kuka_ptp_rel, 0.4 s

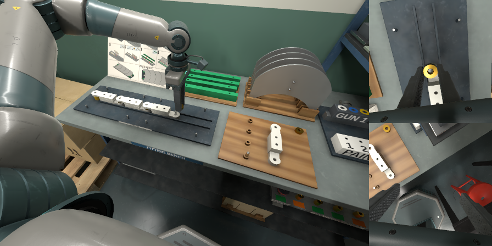R joints 129 54 -90 125 -58 106 -73, 419 -281 312, 7 -10 -99, -54 -84 4, 128. L joints 114 47 -117 112 -78 76 -22, 556 263 85, 0 -1 -100, -99 -13 0, 28. Torso joints 548. Base. Head 26 48. Camera 126 35 512, 61 29 -74, 43 -90 0

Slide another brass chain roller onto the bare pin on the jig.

R: PTP_REL {A1 0.05, A2 -0.07, A3 0.02, A4 -0.08, A5 0.06, A6 0.04, A7 0.01}
L: PTP_REL {A1 -0.40, A2 1.08, A3 -1.16, A4 0.52, A5 -1.12, A6 -0.98, A7 -0.53}
L: GRIP(0.0)
